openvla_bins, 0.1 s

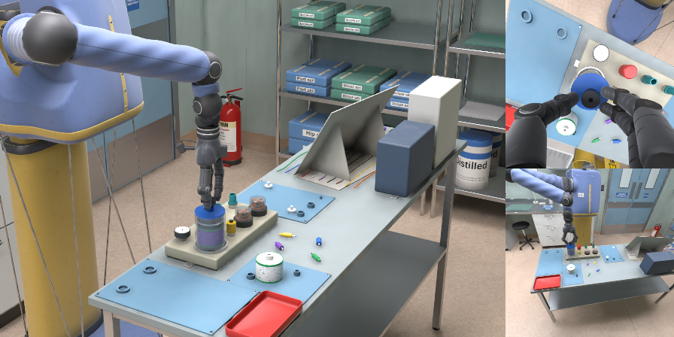R -117 78 2179, 0 92 38, 17 -38 91, 36, tips 0 -30 176, 15 28 178, -15 28 178. Base. Camera 1052, 0 -92 -38

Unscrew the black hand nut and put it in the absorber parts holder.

128 128 128 129 162 142 60 128 128 128 128 128 128 128 128 128 128 128 128
